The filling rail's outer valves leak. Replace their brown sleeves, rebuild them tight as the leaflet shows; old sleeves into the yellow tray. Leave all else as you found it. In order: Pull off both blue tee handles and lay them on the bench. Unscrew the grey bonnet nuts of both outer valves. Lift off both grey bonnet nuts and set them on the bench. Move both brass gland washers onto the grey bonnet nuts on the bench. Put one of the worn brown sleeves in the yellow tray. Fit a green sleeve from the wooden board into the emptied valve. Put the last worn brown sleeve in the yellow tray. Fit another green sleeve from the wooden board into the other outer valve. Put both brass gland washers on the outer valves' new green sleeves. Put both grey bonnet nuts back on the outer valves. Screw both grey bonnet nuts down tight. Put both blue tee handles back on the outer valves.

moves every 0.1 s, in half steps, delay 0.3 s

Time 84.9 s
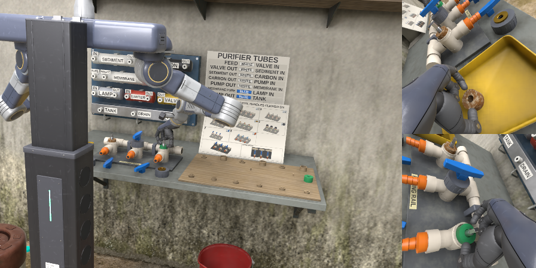C515 R468627651500600500431500572025t516519607i517573608m506545563r490542556l478541551e529567569 L361641671500600500401500511025t517481607i517426608m506455563r490457556l478458551e321583603

R603484475500536500500m500500505r500500503 L562420485500504500500m500500505r500500507l500499504e496482522
R616498476500540500500m500499505r500500502l501499504 L592452481500504500500r500501505l501501504e514494525
R616500476500540500500r500500502l500500502 L611484479500506500500r500500504l501501504
R616500476500540500500r500500502e503496434 L615498480
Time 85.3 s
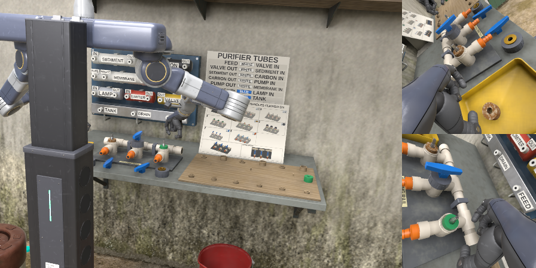C515 R481616649500600500444500583030t515516607i516578608m506545570r490540562l478540556e534560563 L366623670500600501401500514029t516484607i516422608m506457572r490459561l478460555e317579605

R615500474500540500500m500500501r500500502l500500501e502492443 L613500481499504498500r500500501
R613500474499540498500r500500502e500494450 L602504480499504498500
R613498474499540498500e498496459 L588512482500504500500
R613498474500540500500e498494465 L553532488
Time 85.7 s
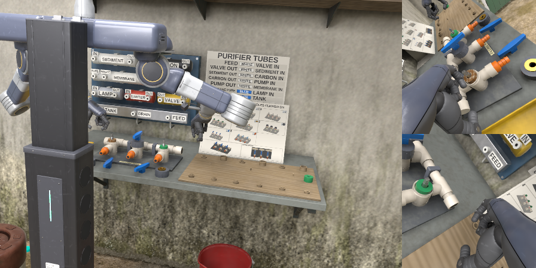C515 R507616644500600500473499596029t515516607i516578608m506543574r490540564l478539559e536560546 L390619666500600500401500517029t516484607i516422608m506456574r490459566l479461559e323579610

R614498476500540500500 L519548494
R612496477499540498500 L503546497
R611498475499540498500e498496488 L498534499
R613498474499540498500e503490495 L498516499
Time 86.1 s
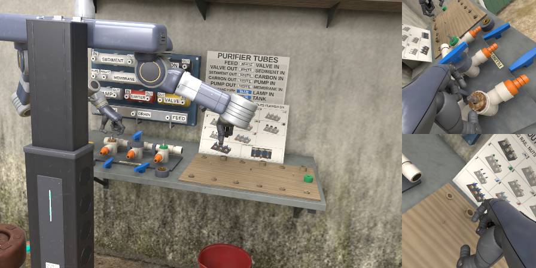C515 R533616638499600500504500600029t515516607i516578608m506544574r490540566l479539560e536559535 L407624663499600500402499519029t516484607i516422608m506456574r490460566l479461559e331581615

R613498474500540500500e503494503 L498504499
R612498477502540499500e505494509
R612498477501540498500e507490517
R613496474499540498500
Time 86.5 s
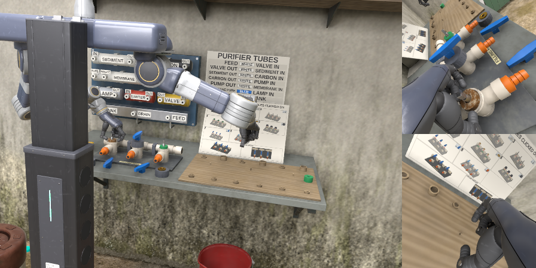C515 R559616633500600500535500594029t515516607i516578608m506544574r490540566l479539560e536558532 L407630663500600500402500519029t516484607i516422608m506456574r490460566l479461559e333583613

R610498475499540498500
R600506478499536498500
R587516482499532498500e505498544
R564530485499528498500e502500541
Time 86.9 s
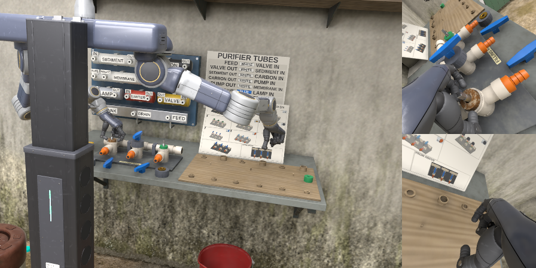C515 R585616628499600500562500579029t515516607i516578608m506544574r490540566l479539560e537556535 L407630663500600500402500519029t516484607i516422608m506456574r490460566l479461559e332584613

R541540490499522498500e498508536
R519538494499516498500
R506530498501512498500
R500514500
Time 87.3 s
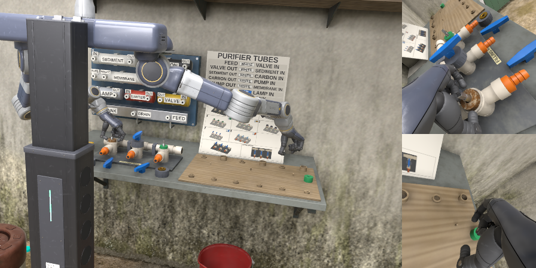C515 R603621624499600500579501562029t515516607i516578608m506544574r490540566l479539560e538556543 L407630663500600500402500519029t516484607i516422608m506456574r490460566l479461559e332583613

R496504499
hold
hold
hold
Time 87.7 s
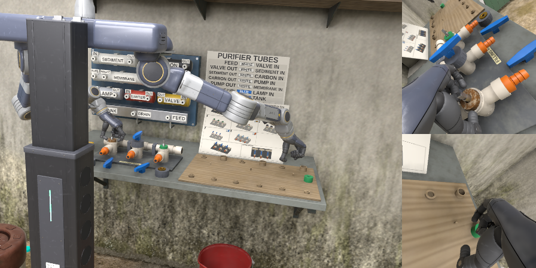C515 R605627624500600500583500556029t515516607i516578608m506544574r490540566l479539560e537558547 L407630663500600500402500519029t516484607i516422608m506456574r490460566l479461559e332584613

hold
R496496499 L498500499
R494496500 L496500499
R496496499500502500500
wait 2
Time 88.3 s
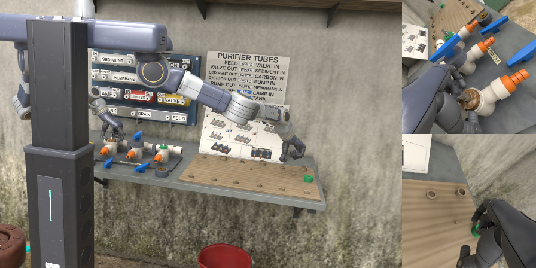C515 R604627624500600500583500556029t515516607i516578608m506544574r490540566l479539560e537558547 L407630663500600500402500519029t516484607i516422608m506456574r490460566l479461559e332584613

hold
L498500499 B500499500
L493500498 B500498500
L489500499 B500496500
L485498500 B500494500
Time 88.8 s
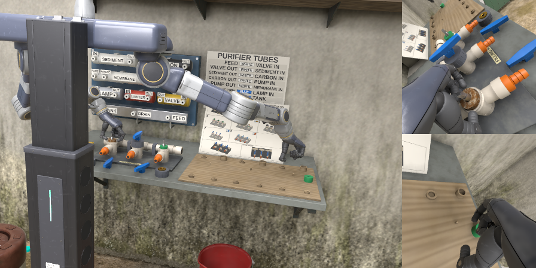C515 R604627624500600500583500555029t515516607i516578608m506544574r490540566l479539560e537558547 L407630664500600500402500519029t516484607i516422608m506456574r490460566l479461559e332584613

L484498501 B500492500
L480498504 B500490500
L476500505 B500489500
L474498504 B500487500
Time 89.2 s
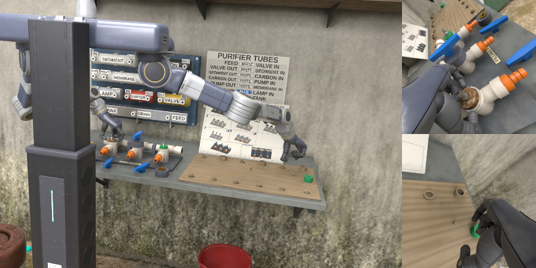C515 R606627624500600500583500555029t515516607i516578608m506544574r490540566l479539560e539558546 L406630663500600500402500519029t516484607i516422608m506456574r490460566l479461559e333584612

L471498502 B500486500
L470500505 B500486500
L470500505e487492500 B500485500
L468498505 B500484500
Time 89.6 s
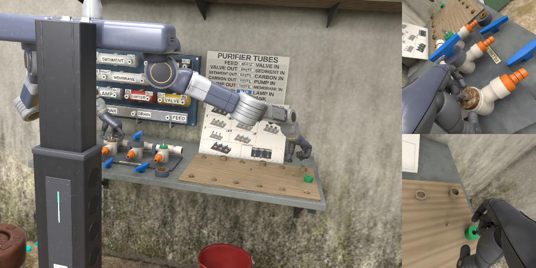C515 R611627622500600500583500555029t515516607i516578608m506544574r490540566l479539560e543558545 L406630663500600500402500519029t516484607i516422608m506456574r490460566l479461559e336584610

L468498505 B500485500
L470500503 B500485500
L468500503 B500486500
L470498505 B500487500
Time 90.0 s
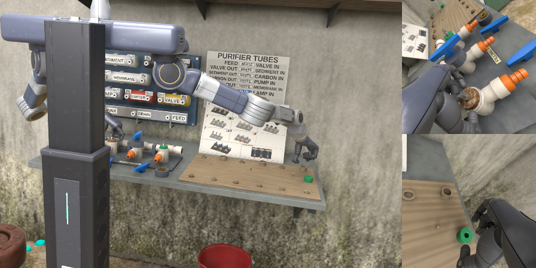C515 R618627621500600500583500555029t515516607i516578608m506544574r490540566l479539560e550558544 L407630664500600500402500519029t516484607i516422608m506456574r490460566l479461559e340583608

L474498504 B500488500
L476500503 B500489500
L480500504 B500490500
L484500503 B500492500
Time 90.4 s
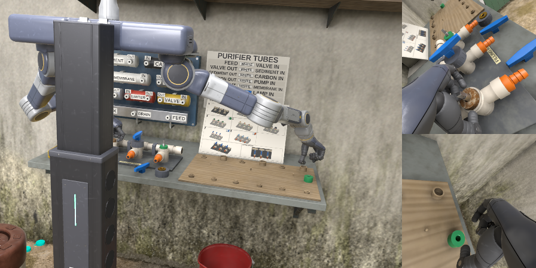C515 R624627620500600500583500555029t515516607i516578608m506544574r490540566l479539560e556558543 L406630663500600500402500519029t516484607i516422608m506456574r490460566l479461559e345582605

L487500500 B500494500
L491500498 B500496500
hold
hold
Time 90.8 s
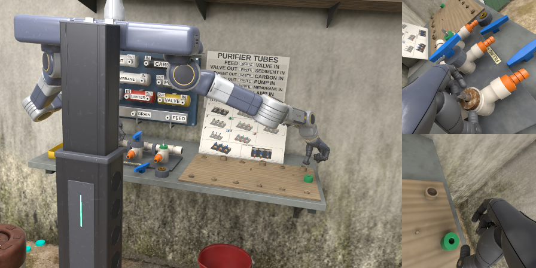C515 R628627619500600500583500555029t515516607i516578608m506544574r490540566l479539560e561558542 L407630663500600500402500519029t516484607i516422608m506456574r490460566l479461559e348582604

Lt500498500i500502500
Lt501489499i501511500
Lt502488499i502512500
Lt502489500i501511500
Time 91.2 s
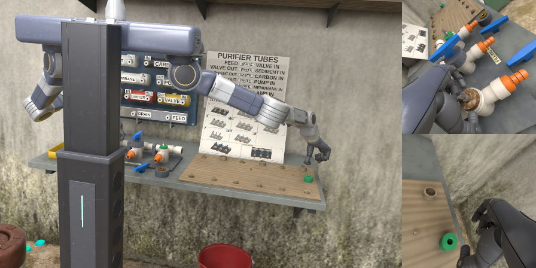C515 R629627619500600500583500555029t515516607i516578608m506544574r490540566l479539560e562558542 L407630663500600500402500519029t516484607i516422608m506456574r490460566l479461559e349582603

Lt500502500i500500499
Lt500501499i500502498m500500499r500500499l500500499
Lt500498497i501504497m500500497r500500497l501500497
Lt500496498i501505498
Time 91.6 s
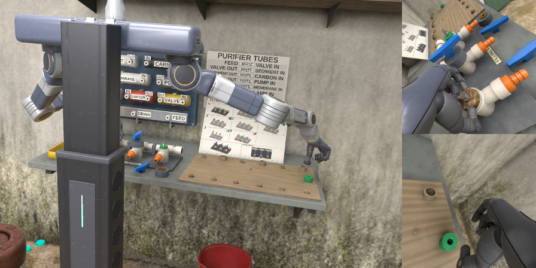C515 R629627619500600500583500555029t515516607i516578608m506544574r490540566l479539560e562558542 L407630663500600500402500519019t517477608i517431609m506456574r490460566l479461559e349582603

R498498499 L498498499t500495499i501506499m500500497r500500497l501499497
R489514497 L498488499t500495499i501507499m500500497r500500497l501499497
R480534496 L498474499m500500497
R482550497 L498460499t501494498m500500497r500500497l500500498
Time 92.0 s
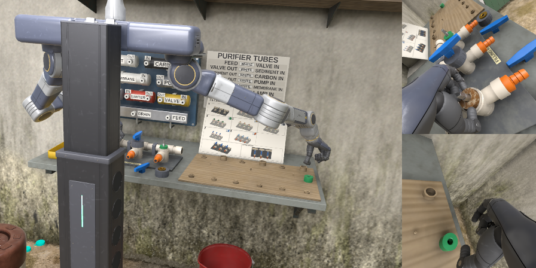C515 R629627619500600500583500555029t515516607i516578608m506544574r490540566l479539560e562558542 L407630663500600500402500519019t516478606i517431607m506456571r490460564l479461557e349582603

R491558498 L499448498m500500497r500500497l500500498
R498552499 L499446498
R499538498 L498452499t500495498m500500497r500499497l500499498
R498520499 L498468499
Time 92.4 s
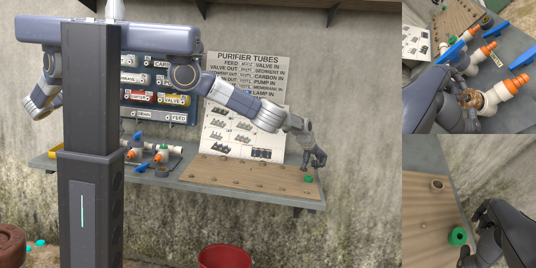C515 R626636619500600500583500555029t515516607i516578608m506544574r490540566l479539560e560562542 L407624663500600500402500519019t517477607i517431608m506456567r490460560l479460554e348581604

hold
Lm500499498r499499499l500499499
hold
Rt501502500i500498500
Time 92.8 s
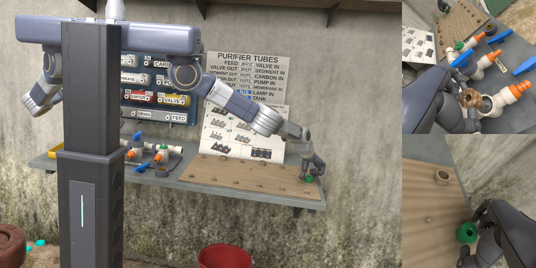C515 R626643619500600500583500555029t515516607i516578608m506544574r490540566l479539560e558566545 L407615663500600500402500519019t517477607i517431608m506456564r490459557l479459552e346578606

Rt502511500i501490500 Lr500498499
Rt502513500i501489500
Rt501511499i501488500
Rt499497499i500499499
Rt500497498i501497497m500500499r500501499l500500499
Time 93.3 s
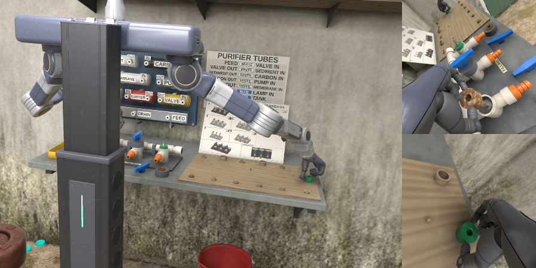C515 R626643619500600500583500555021t517522607i516573608m506544574r490540566l479539560e558566545 L407615663500600500402500519019t517477607i517431608m506455562r490457556l478459551e346578606

Rt500501498i501495497m500500497r500500497l501500497
Rt501504498i501495498
Rt501506499i501494499m500500497r500500497 L497498497
R498478499t500506499m500500497r500500497l501500498 L479498494
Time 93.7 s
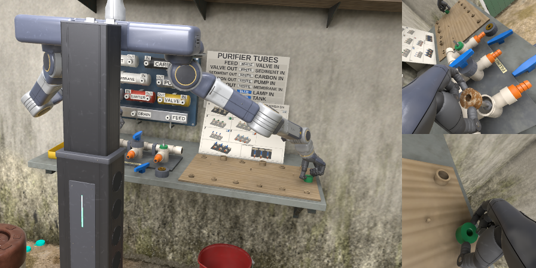C515 R626643619500600500583500555021t516521606i517570607m506544574r490540565l478539559e558566545 L407615663500600500402500519019t517477607i517431608m506455562r490457556l478459551e346578606

R498454499m500500497l500500498e512476486 L455498490e480496483
R493426498500490500500t500506498i501494498m500500497r500500497l500500498e517464472 L429498486e470496471
R485406500500480500500i501493498m500500497r500500497l500500498e516462464 L406498480e466498464
R466396504500472500500e513462459 L393500476e465496458
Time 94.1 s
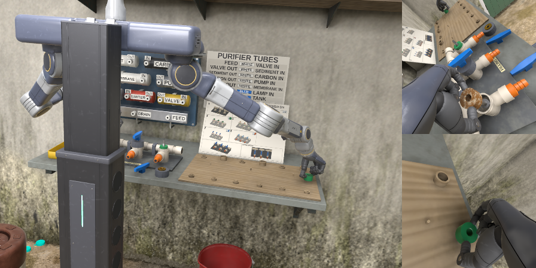C515 R626640619500600500583500555019t517522607i517569607m506544570r490540562l479539556e558566544 L404615663500600500402500519019t517477607i517431608m506455562r490457556l478459551e346578605

R444396508500468500500m500500497r500501498l500501498e510462457 L384500476e466492458
R421414515500468500500e504470459 L384506476e470492463
R401436519501468502500e502480466 L391516476e474492468
R389460521499468502500m500501498r499501499l500501499e498488473 L413534482
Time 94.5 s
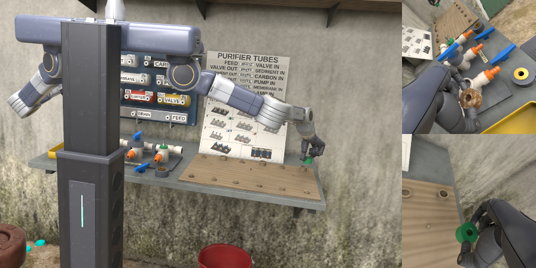C515 R621620620501600500573499568019t517523607i517569608m506544566r490540559l479539553e562558536 L383615658500600500402500519019t517477607i517431608m506455562r490457556l478459551e338577596

R382478523498468501500e497496482 L440554489
R380490524501468502500e497504490 L469560493
R380498524501468502500r500501499l500501499e499504496 L488552495
R380500524501468502500 L498530499
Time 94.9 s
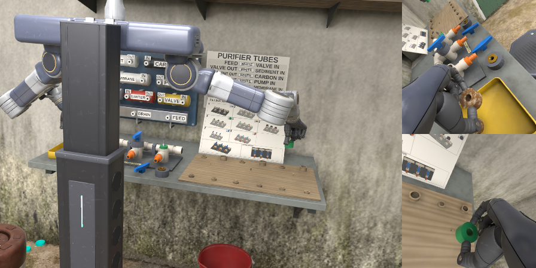C515 R599608624501600500554500584019t517523607i517569608m506544564r490541557l478541552e562553527 L361621654500600500402500519019t517477607i517431608m506455562r490457556l478459551e333576588

R380500524501468502500
R380500524501468502500e503506522 L501500498
R380500524500468500500e505500530
R382500523500468500500e505504536
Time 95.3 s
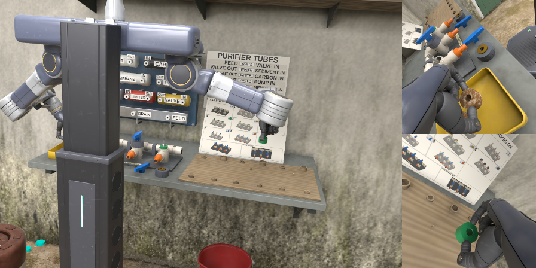C515 R572607629501600500532499595019t517523607i517569608m506545563r490542556l478542551e561553525 L359630654500600500402500519019t517477607i517431608m506455562r490457556l478459551e334579587

R380500524498468501500e505508544
R380498524499468502500e503508553
R381498521501468502500e501504560
R381500521500470500500e499504567
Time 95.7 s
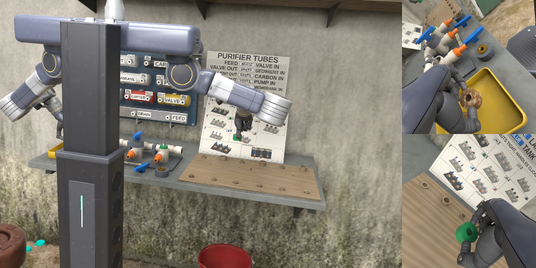C515 R545607635501600500508500600019t517523607i517569608m506545563r490542556l478542551e562555531 L359631654500600500402500519019t517477607i517431608m506455562r490457556l478459551e334579587

R382500523500470500500e494506577
R382498523501468502500e489506581
R382498523501468502500e482506585
R382498523501468502500e475504589
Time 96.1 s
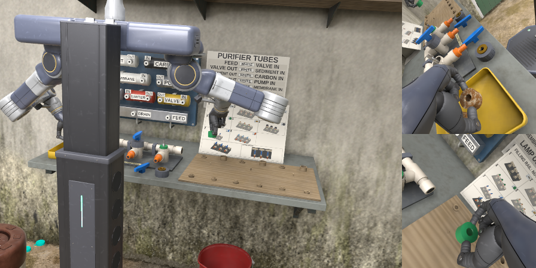C515 R518607640501600500484501599019t517523607i517569608m506545563r490542556l478542551e562556545 L359630654500600500402500519019t517477607i517431608m506455562r490457556l478459551e334579587

R384500522502470499500e469502591
R383500521502470499500e461502591
R384498522501468502500e452502590
R382498523501468502500e444496590
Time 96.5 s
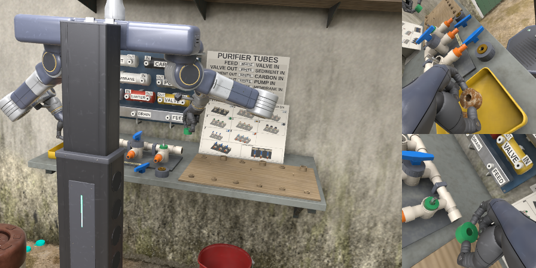C515 R491607646500600499460501591019t517523607i517569608m506545563r490542556l478542551e558557564 L359630654500600500402500519019t517477607i517431608m506455562r490457556l478459551e334579587

R381498521501468502500e436494586 Lt498495498i501507497
R381496521502468501500e426496581
R383498521502470499500e420496574
R384500522500470500500e412496568
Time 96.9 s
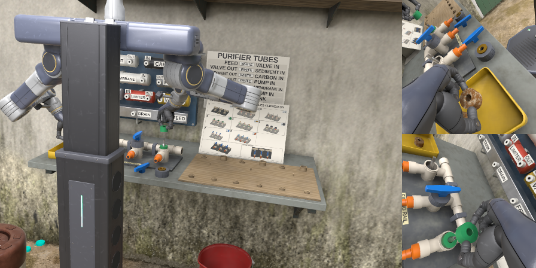C515 R465607652500600499438501579019t517523607i517569608m506545563r490542556l478542551e548556585 L359630654500600500402500519019t517477607i517431608m506455562r490457556l478459551e334579587

R384498522501468502500t502505499r500501499e406494562
R387496521502470501500e403494552
R393498520502472501500e401500540
R407498517501474502500e407498530
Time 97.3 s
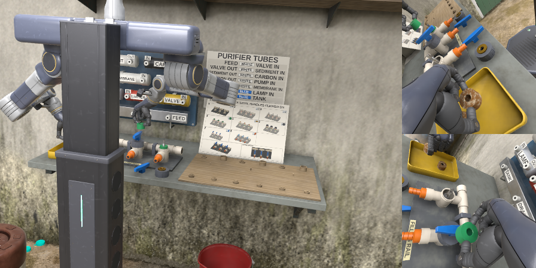C515 R438608657501600499421501562019t517523607i517569608m506545563r490542556l478542551e529555602 L359631654500600500402500519019t515477607i517431608m506455562r490457556l478459551e334579587

R422498513501478502500
R441498512502484501500
R454500507502488501500 Lt501495498
R474500504t500506498
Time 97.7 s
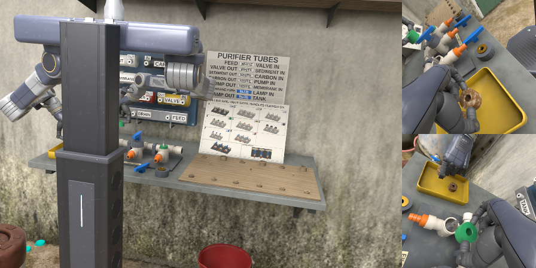C515 R415607662501600499410501543019t518523607i517569608m506545563r490543556l478542551e507554612 L358631654500600500402500519019t515477607i517431608m506455562r490457556l478459551e334579587

R494500500501498502500
hold
hold
hold
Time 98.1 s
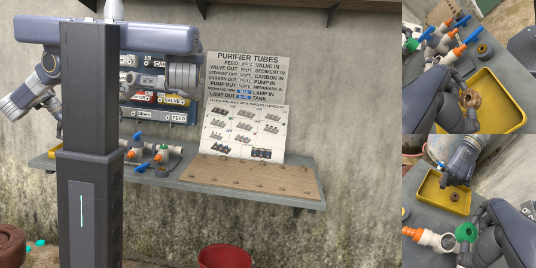C515 R406608663500600500407500536019t518523607i517569608m506545563r490543556l478542551e496554613 L359631654500600500402500519019t516477607i517431608m506455562r490457556l478459551e334579587

hold
R503498497
R505498496 L503496497
hold
hold
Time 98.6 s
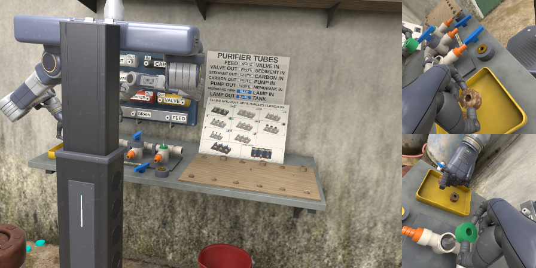C515 R406608663500600500407500536019t518523607i517569608m506545563r490543556l478542551e496554613 L359631654500600500402500519019t516477607i517431608m506455562r490457556l478459551e334579587

R503498497
hold
hold
R505498496t499505498 L505498496 B500501500
R509498495 L510498497 B500503500
